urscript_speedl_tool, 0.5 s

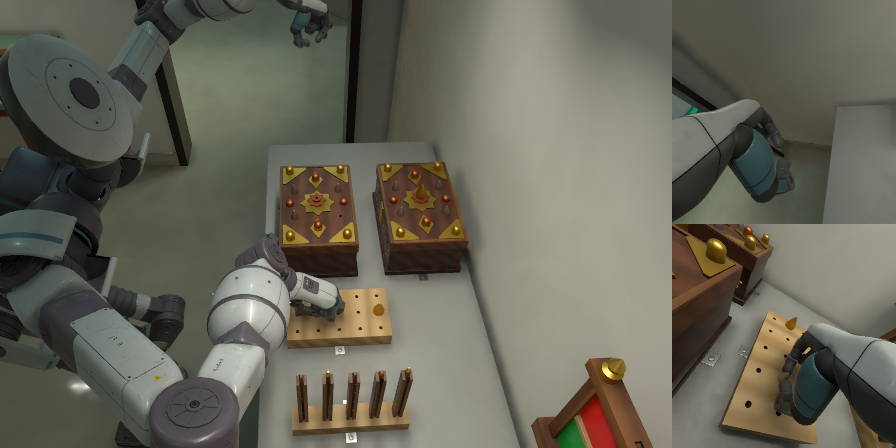R -21 1088 674, 0 100 1, 99 0 -11, 3, tips 24 40 133, 28 74 135, 9 54 86. L -53 755 1364, -1 100 0, -72 -1 -69, 10, tips 24 -37 133, 26 -79 135, 9 -54 93. Base. Camera 1130, 2 74 67, 100 -2 0

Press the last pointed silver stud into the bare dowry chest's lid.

speedl(in_tool([0.005, 0.000, -0.069, 0.00, 0.00, -0.06]), a=5) # right
rq_move(255) # right
set_thumb([0.000, 0.000, 0.000]) # right
set_index([0.000, 0.000, 0.000]) # right
set_middle([0.000, 0.000, -0.009]) # right
speedl(in_tool([0.000, 0.000, 0.000, 0.00, 0.00, 0.00]), a=5) # left
rq_move(233) # left
set_thumb([0.000, 0.000, 0.000]) # left
set_index([0.000, 0.000, 0.000]) # left
set_middle([0.000, 0.000, 0.000]) # left
set_base([0.000, 0.000, 0.000])
